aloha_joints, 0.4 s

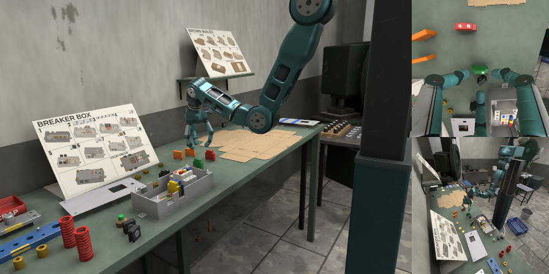R joints -4 18 101 -25 -88 -147, 516 -19 111, -3 -2 -100, -81 59 1, 50, tips 0 -33 153, 29 17 152, -29 17 152. Torso joints 785. Base. Camera -150 811 433, 58 -77 -27, -81 -59 -6
[-0.071, 0.318, 1.758, -0.445, -1.532, -2.559, 0.34, 0.000, -0.033, 0.153, 0.029, 0.017, 0.152, -0.029, 0.017, 0.152, 0.785, 0.000, 0.000, 0.000]

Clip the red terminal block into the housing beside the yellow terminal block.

[0.139, 0.363, 1.663, -0.319, -1.409, -2.694, 0.34, 0.000, -0.033, 0.153, 0.029, 0.017, 0.153, -0.029, 0.017, 0.152, 0.785, 0.000, 0.000, 0.000]
